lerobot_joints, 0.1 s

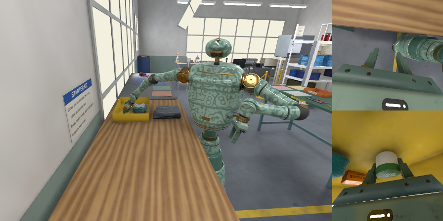R joints -20 81 -47 41 -27 15 -6, 98 -861 830, 12 -49 -87, 97 22 1, 55. L joints 40 66 -47 137 101 -98 31, 337 231 999, 13 -24 -96, -87 -49 1, 50. Torso joints 397. Base. Camera 1321 380 1518, -79 -49 -36, -53 85 2
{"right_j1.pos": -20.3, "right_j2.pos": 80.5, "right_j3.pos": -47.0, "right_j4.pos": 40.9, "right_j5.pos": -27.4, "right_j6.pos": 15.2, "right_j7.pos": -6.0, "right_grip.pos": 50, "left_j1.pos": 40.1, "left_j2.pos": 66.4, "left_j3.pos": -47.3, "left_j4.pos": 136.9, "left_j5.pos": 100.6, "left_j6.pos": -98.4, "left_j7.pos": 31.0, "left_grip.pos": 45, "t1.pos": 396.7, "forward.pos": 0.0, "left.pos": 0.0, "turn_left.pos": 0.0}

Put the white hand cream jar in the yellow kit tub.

{"right_j1.pos": -17.4, "right_j2.pos": 79.0, "right_j3.pos": -48.4, "right_j4.pos": 38.5, "right_j5.pos": -29.8, "right_j6.pos": 16.8, "right_j7.pos": -5.5, "right_grip.pos": 41, "left_j1.pos": 40.1, "left_j2.pos": 66.4, "left_j3.pos": -47.3, "left_j4.pos": 136.9, "left_j5.pos": 100.6, "left_j6.pos": -98.4, "left_j7.pos": 31.0, "left_grip.pos": 45, "t1.pos": 396.7, "forward.pos": 0.0, "left.pos": 0.0, "turn_left.pos": 0.0}
